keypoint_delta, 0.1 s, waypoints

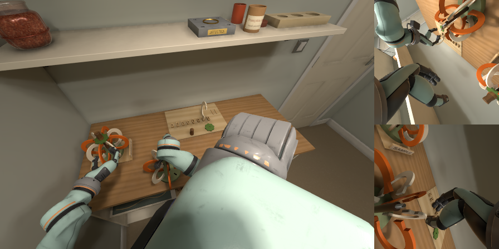R -65 571 364, 30 92 24, -47 -7 88, 25, tips 13 20 104, 18 58 105, 4 58 105. L -292 444 241, -55 25 79, -82 -2 -57, 35, tips 12 -15 104, 18 -63 105, 3 -63 105. Base. Head -57 49. Camera 749, 0 76 66, 100 0 0

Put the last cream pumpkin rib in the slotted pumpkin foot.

R504488523485508471500508487t500499500i500501500m500500500 L500500499496499499504500504t500500500i500500500m500499501 B500500500 E503499
